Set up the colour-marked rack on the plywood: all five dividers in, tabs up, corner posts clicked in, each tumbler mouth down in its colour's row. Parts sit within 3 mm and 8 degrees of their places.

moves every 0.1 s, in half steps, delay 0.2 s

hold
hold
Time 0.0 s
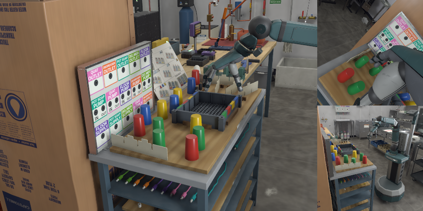C521 R556591524500600500402500522096t515488623i524605624m506606625e668564502

Ri501500500
Ri502500500m501500500
Rm502500500
Rm502500500
hold
Ri501500500
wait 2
R500498500
R500490500e500490500
R500478500e500478500
R500468500e500466500
R500462500e500460500
R500454500e500458500
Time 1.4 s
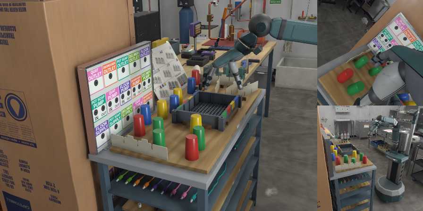C521 R556588524500600500402500522096t515488623i524605624m506606625e668559502

R500448500e497458501
R500450500e497458501
R500456500e500458500
R500458500e500458500
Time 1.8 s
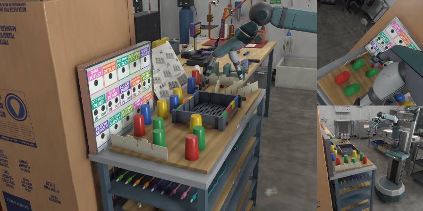C521 R556578524500600500402500522096t515488623i524605624m506606625e667550502

R500458500e500458500
R500456500e500458500
R500460500e500458500
R500460500e500458500
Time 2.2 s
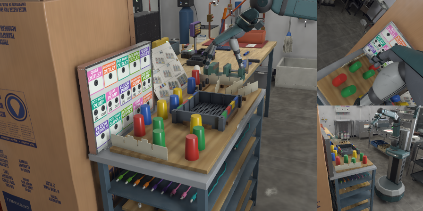C521 R556568524500600500402500522096t515488623i524605624m506606625e667541502

R500460500e500458500
R500458500e500458500
R500456500e500458500
R500458500e500458500
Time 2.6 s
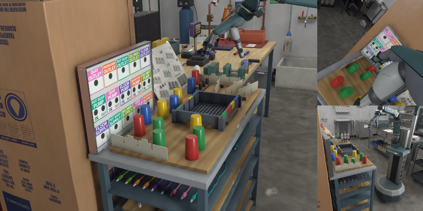C521 R556559524500600500402500522096t515488623i524605624m506606625e667532502

R500460500e500458500
R500460500e500458500
R500458500e500458500
R500458500e500458500
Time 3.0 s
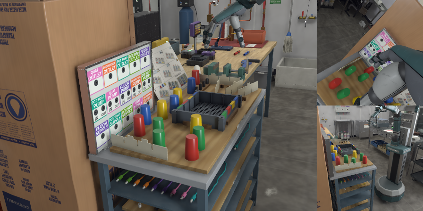C521 R556550524500600500402500522096t515488623i524605624m506606625e667523502

R499460502e500458500
R499458502e500458500
R502460501e502458501
R502468501e504458499
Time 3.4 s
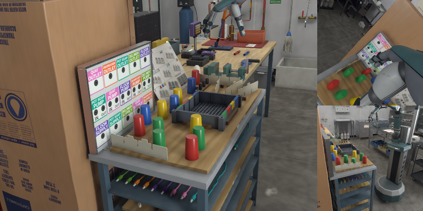C521 R556541524500600500402500522096t515488623i524605624m506606625e667514502

R500478500e504466499
R500488500e500482500
hold
hold
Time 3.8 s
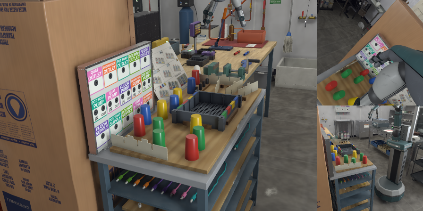C521 R556535524500600500402500522096t515488623i524605624m506606625e668507502

hold
R496504501t500501500i500499500m500499500
R481522500497504503500t500511501i500485501m500488500
R462546500494510506500t500513501i500485501
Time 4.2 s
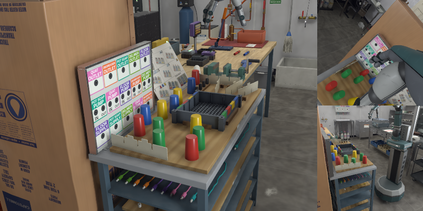C521 R555535524500600500402500522096t515488623i524605624m506606625e668507502

R444566502489514507500t500514501i500488500m500488500
R434580503489514509500t500513500i500489500m500488500
R430586502488516511500t500513500i500488500m500488500
R430584502486516510500t500512500i500488500m500488500
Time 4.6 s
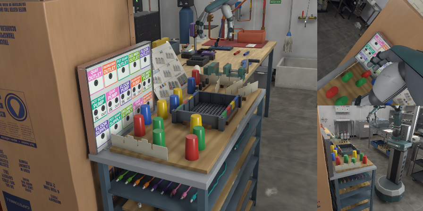C521 R544549525495600494405497531068t515505625i524587625m506590625e661508503

R432584502486516510500t500511500i500488500m500488500
R430586502486516510500t500510500i500488500m500488500
R430586502485516512500t500509500i500489500m500488500
R430586502487516513500t500510500i500494500m500495500
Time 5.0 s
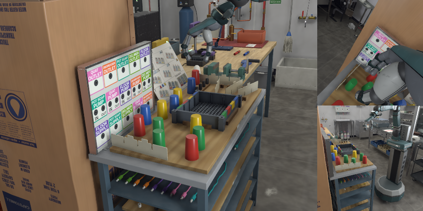C521 R529567525487598485410495543038t515519625i524571626m506574625e650511506

R432586502485516512500t500503500i500497500m500494500
R429586504486516510500t500504500
R429586504486514510500t500503499i500498499m500497499
R430586502485514512500t501510497i499495498m500496498
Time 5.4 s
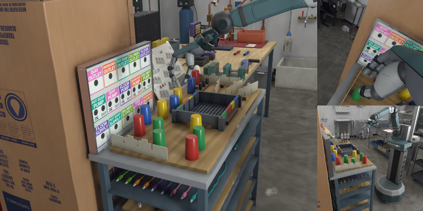C521 R513586525477595477416493554024t515527625i524565626m506566626e635517508

R430586502485514512500t500501500i500501500m500499500
R430586502485514512500i500502501
R429588504484516511500
R431586504484516511500
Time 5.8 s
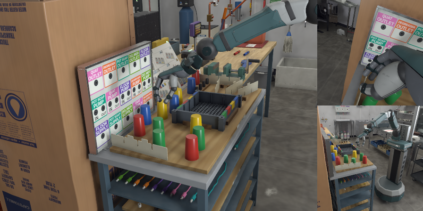C521 R498604525468590470422493563018t515530624i524564625m506564625e620528510

R431586504484514511500
R432584502485514512500
R442572504486512510500
R456554504489508507500
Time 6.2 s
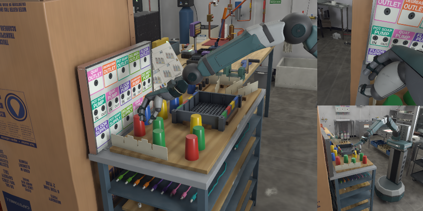C521 R483623525458583463430496571020t515529624i524564626m506564625e606545512

R478526503494504504500
R493508502
hold
hold
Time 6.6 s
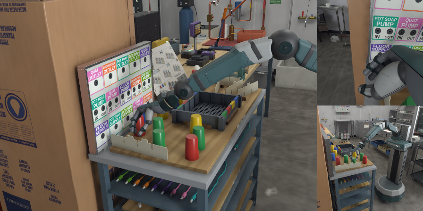C521 R476630525454580461433498574020t515529624i524564626m506564625e601553513

hold
hold
B501500496
B504500488
B507500478
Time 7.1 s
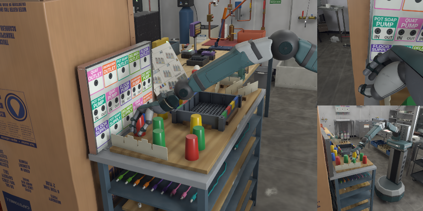C521 R477630526454580461433497574020t515529624i524564626m506564625e601553513

R499500504500500500500 B509500469
B511500461
R501500503 B514499454
B516499447
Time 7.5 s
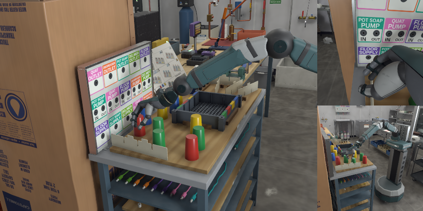C521 R476630542451580465439497579020t515529624i524564626m506564625e599553519

B518499442
B520499436
R502498501 B521499430
R501500503 B522498425
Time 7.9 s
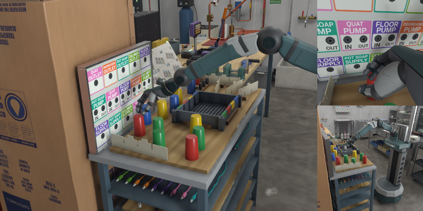C521 R480630579446580473452497588020t515529624i524564626m506564625e598553535

R501500503 B524498421
B525498420
B525498419
B525498418
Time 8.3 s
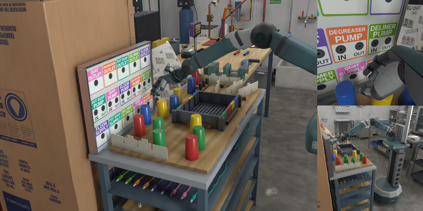C521 R497630635441580488477497597020t515529624i524564626m506564625e600553564

B525498419
B524498420
B524498421
B523498424
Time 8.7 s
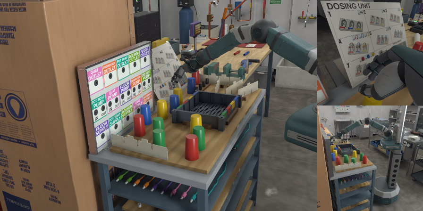C521 R527630681440580503501497600020t515529624i524564626m506564625e609553587

B522498429
B520498434
B518498440
B516499446
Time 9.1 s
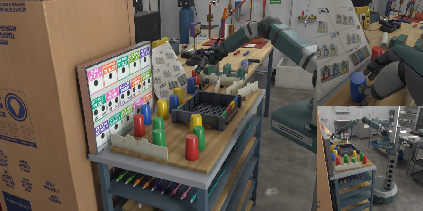C521 R562630716442580516523497597020t515529624i524564626m506564625e622553606

R501498498 B515499453
B513499460
R500500500 B510499467
B507499476
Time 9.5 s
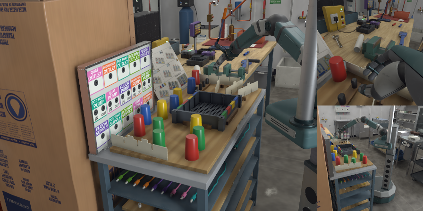C521 R589630734445580524537497593020t515529624i524564626m506564625e633553617

R499498497 B504499485
R496498499 B501499493
hold
hold
